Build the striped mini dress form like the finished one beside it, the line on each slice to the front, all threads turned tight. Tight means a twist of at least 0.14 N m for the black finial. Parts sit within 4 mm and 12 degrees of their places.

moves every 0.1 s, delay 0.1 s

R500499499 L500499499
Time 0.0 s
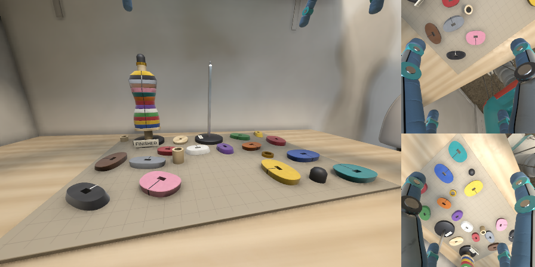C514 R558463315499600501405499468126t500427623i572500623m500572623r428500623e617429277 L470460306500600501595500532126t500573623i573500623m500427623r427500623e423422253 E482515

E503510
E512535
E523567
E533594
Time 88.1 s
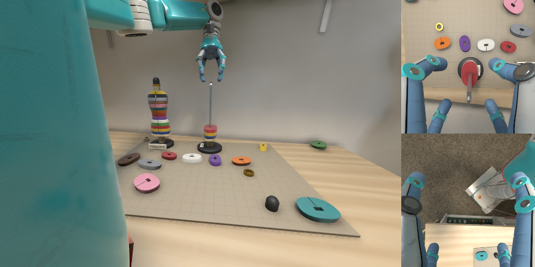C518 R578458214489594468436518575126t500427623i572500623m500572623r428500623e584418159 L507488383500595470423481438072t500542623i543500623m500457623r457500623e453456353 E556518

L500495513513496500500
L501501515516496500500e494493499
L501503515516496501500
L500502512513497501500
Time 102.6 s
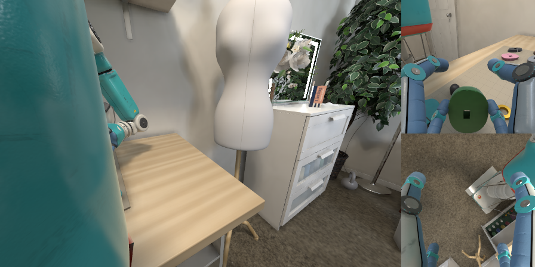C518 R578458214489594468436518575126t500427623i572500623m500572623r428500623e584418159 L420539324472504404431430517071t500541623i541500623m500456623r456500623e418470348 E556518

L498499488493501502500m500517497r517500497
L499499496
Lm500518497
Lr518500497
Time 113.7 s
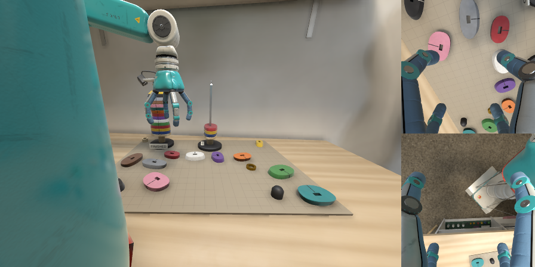C518 R578458214489594468436518575126t500427623i572500623m500572623r428500623e580418156 L475523347500600500455500590096t500554623i554500623m500445623r445500623e406453336 E556518

B531506519
L499498499 B517507498
R495498496
R496498496
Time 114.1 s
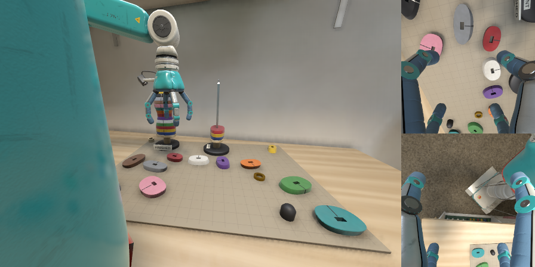C518 R578458214489594467436518575126t500427623i572500623m500572623r428500623e584418160 L476523347500600500456500590096t500554623i554500623m500445623r445500623e404453335 E556518

hold
hold
hold
L500499499
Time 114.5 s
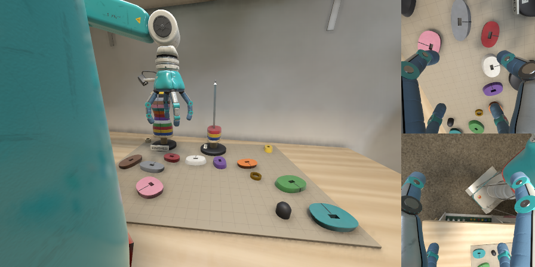C518 R578458214489594468436518575126t500427623i572500623m500572623r428500623e584418159 L476523348500600500456500590096t500554623i554500623m500445623r445500623e406453336 E556518

hold
hold
hold
hold
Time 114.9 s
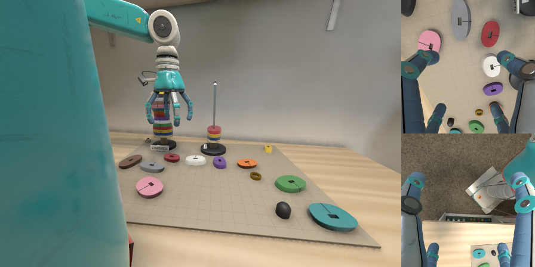C518 R578458214489594468436518575126t500427623i572500623m500572623r428500623e584418159 L476523347500600500456500590096t500554623i554500623m500445623r445500623e406453336 E556518

L510503500500509500500t500501500i501500500 B500500500
L523507501500520500500
L535511502500529500500
L542514501500534499500
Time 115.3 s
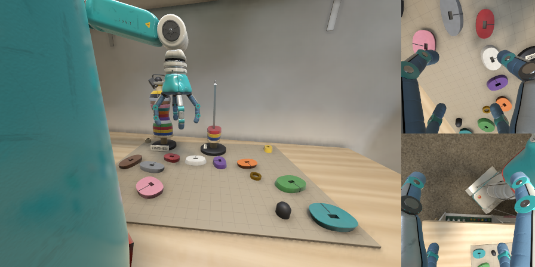C518 R578458214489594468436518575126t500427623i572500623m500572623r428500623e584418159 L485526348499600500481500598096t500555623i555500623m500445623r445500623e415456343 E556518

L546515500500536499500
L547515499500537499500
L548515498500537500500
L549514496500537499500e552514513
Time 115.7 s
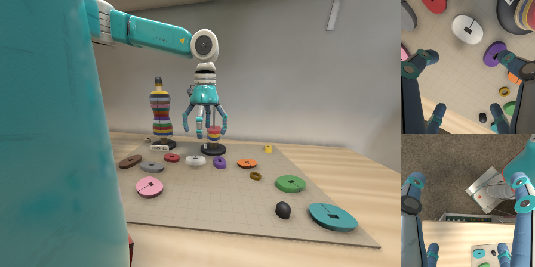C518 R578458214489594468436518575126t500427623i572500623m500572623r428500623e584418159 L503532348500600500529500596096t500555623i555500623m500445623r445500623e430462351 E556518

L549513494500537499500e549515509
L550513493501538499500e551516505
L549515491500537499500
L549514490500537499500
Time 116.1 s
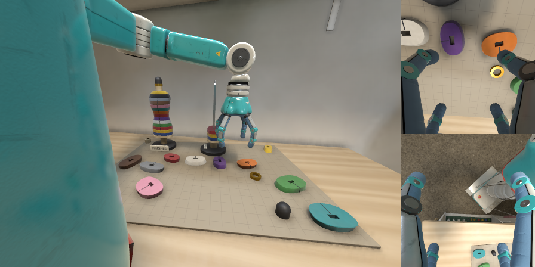C518 R578458214489594468436518575126t500427623i572500623m500572623r428500623e584418159 L528540345499600500581501559096t500555623i555500623m500445623r445500623e459471356 E556518

L549513487500537499500
L548513485500537499500
L547513484500537499500
L545514483501537499500
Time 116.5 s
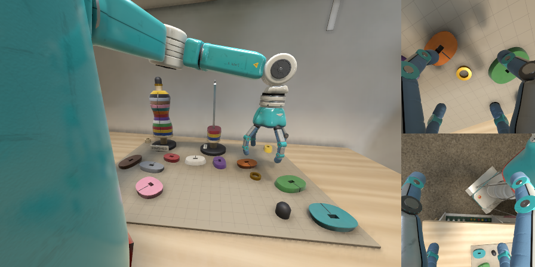C518 R578458214489594468436518575126t500427623i572500623m500572623r428500623e584418159 L547546340499600499599501514096t500555623i555500623m500445623r445500623e475477353 E556518

L542513482501535499500
L537511482500532499500
L528509486500526499500
L519506490500518499500
